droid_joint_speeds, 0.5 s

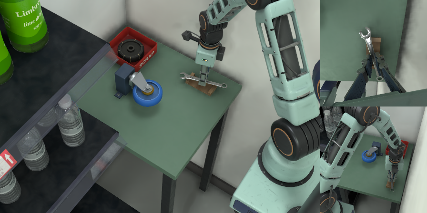R joints 28 36 -4 115 5 29 -52, 405 -225 42, 0 0 -100, 29 -96 0, 11. Torso joints 418. Camera 5 673 1287, 30 -47 -83, -83 -56 2

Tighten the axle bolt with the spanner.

[0.00, 0.05, 0.01, -0.01, 0.00, -0.04, 0.00, 1.00, 0.000]
